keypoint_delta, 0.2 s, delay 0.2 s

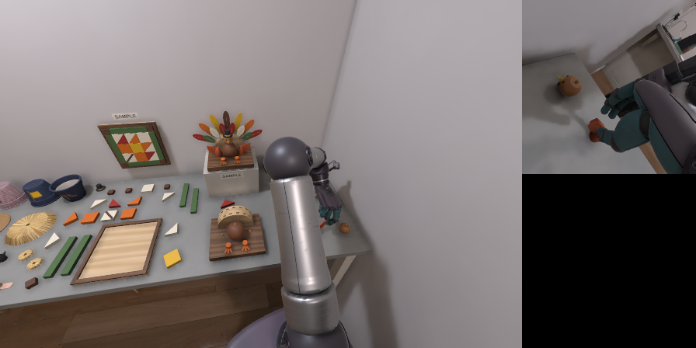R 249 609 462, -10 98 -18, 49 -11 -87, 20, tips 15 29 124, 23 64 125, 6 65 125, -10 40 66, -21 39 59. Base. Head -20 40. Camera 681, 0 64 77, 100 0 0

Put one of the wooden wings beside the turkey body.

R498511497497500504501499496t500500500i500500500m500500500r500500500l500500500 E501500
